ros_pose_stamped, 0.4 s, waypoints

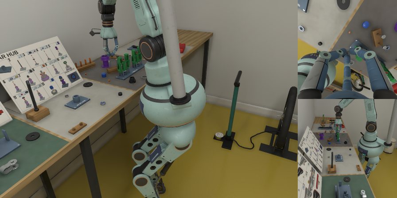R 212 -276 978, 4 7 -100, -48 -87 -8, 9, tips 0 -11 146, 12 7 146, -11 6 146. Base. Camera 54 1052 1428, -3 -86 -50, -100 6 -4
pose: {position: {x: 0.2124, y: -0.2757, z: 0.9779}, orientation: {x: -0.968, y: 0.248, z: -0.011, w: 0.039}}
gripper: {position: 0.0089}
thumb: {thumb_x: 0.0000, thumb_y: -0.0112, thumb_z: 0.1464}
index: {index_x: 0.0116, index_y: 0.0069, index_z: 0.1460}
middle: {middle_x: -0.0112, middle_y: 0.0059, middle_z: 0.1465}
base: {forward: 0.0000, left: 0.0000, turn_left: 0.000}

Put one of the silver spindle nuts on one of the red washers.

pose: {position: {x: 0.1517, y: -0.3429, z: 0.9645}, orientation: {x: -0.968, y: 0.247, z: -0.007, w: 0.034}}
gripper: {position: 0.0000}
thumb: {thumb_x: 0.0000, thumb_y: -0.0065, thumb_z: 0.1438}
index: {index_x: 0.0053, index_y: 0.0030, index_z: 0.1426}
middle: {middle_x: -0.0049, middle_y: 0.0016, middle_z: 0.1433}
base: {forward: -0.0001, left: -0.0001, turn_left: 0.000}
